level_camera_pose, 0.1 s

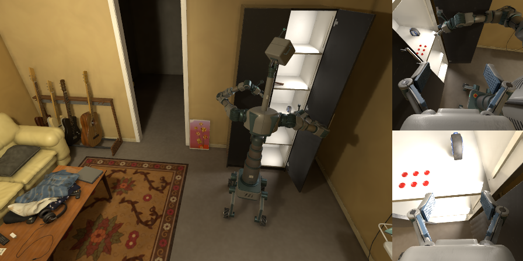R 1094 1183 2039, 14 53 84, 99 0 -16, 84. L 655 864 1848, 85 53 5, 3 4 -100, 96. Base. Camera 1660, 0 57 82, 100 0 0
R774796760514553584599500484084 L664716712585553505503504400096 B500500500

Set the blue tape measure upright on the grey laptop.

R775796774520552583597500477084 L664716712585552505503504400096
